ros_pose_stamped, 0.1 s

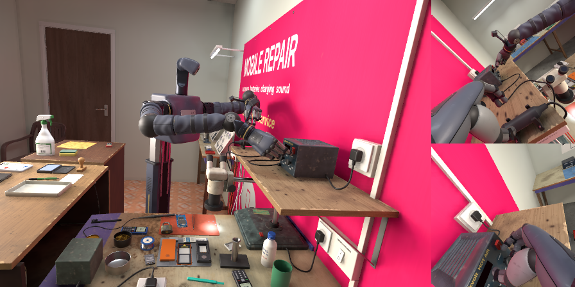R 787 -218 447, 56 71 -43, 76 -64 -8, 21, tips 15 21 124, 15 72 125, 7 43 74, -10 40 66, -22 39 60. L 489 59 470, 23 -25 -94, -63 70 -34, 46, tips 15 -16 124, 24 -77 126, 6 -77 125, -10 -40 66, -21 -39 59. Base. Camera 1063 -1045 630, -56 80 -21, 80 59 9
right_pose: {position: {x: 0.7867, y: -0.2181, z: 0.4474}, orientation: {x: -0.775, y: -0.336, z: -0.470, w: 0.257}}
right_gripper: {position: 0.0211}
right_thumb: {thumb_x: 0.0146, thumb_y: 0.0214, thumb_z: 0.1242}
right_index: {index_x: 0.0146, index_y: 0.0717, index_z: 0.1253}
right_middle: {middle_x: 0.0066, middle_y: 0.0432, middle_z: 0.0737}
right_ring: {ring_x: -0.0099, ring_y: 0.0399, ring_z: 0.0664}
right_little: {little_x: -0.0216, little_y: 0.0389, little_z: 0.0597}
left_pose: {position: {x: 0.4894, y: 0.0589, z: 0.4696}, orientation: {x: -0.351, y: 0.921, z: -0.160, w: 0.063}}
left_gripper: {position: 0.0462}
left_thumb: {thumb_x: 0.0152, thumb_y: -0.0160, thumb_z: 0.1243}
left_index: {index_x: 0.0236, index_y: -0.0775, index_z: 0.1255}
left_middle: {middle_x: 0.0060, middle_y: -0.0770, middle_z: 0.1250}
left_ring: {ring_x: -0.0102, ring_y: -0.0403, ring_z: 0.0661}
left_little: {little_x: -0.0212, little_y: -0.0392, little_z: 0.0594}
base: {forward: 0.0000, left: 0.0000, turn_left: 0.000}

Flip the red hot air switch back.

right_pose: {position: {x: 0.7873, y: -0.2164, z: 0.4485}, orientation: {x: -0.774, y: -0.337, z: -0.471, w: 0.257}}
right_gripper: {position: 0.0217}
right_thumb: {thumb_x: 0.0147, thumb_y: 0.0215, thumb_z: 0.1242}
right_index: {index_x: 0.0149, index_y: 0.0723, index_z: 0.1255}
right_middle: {middle_x: 0.0065, middle_y: 0.0438, middle_z: 0.0736}
right_ring: {ring_x: -0.0099, ring_y: 0.0399, ring_z: 0.0663}
right_little: {little_x: -0.0214, little_y: 0.0389, little_z: 0.0597}
left_pose: {position: {x: 0.4896, y: 0.0594, z: 0.4695}, orientation: {x: -0.351, y: 0.921, z: -0.160, w: 0.063}}
left_gripper: {position: 0.0459}
left_thumb: {thumb_x: 0.0150, thumb_y: -0.0157, thumb_z: 0.1244}
left_index: {index_x: 0.0243, index_y: -0.0772, index_z: 0.1255}
left_middle: {middle_x: 0.0060, middle_y: -0.0769, middle_z: 0.1250}
left_ring: {ring_x: -0.0103, ring_y: -0.0401, ring_z: 0.0656}
left_little: {little_x: -0.0215, little_y: -0.0392, little_z: 0.0587}
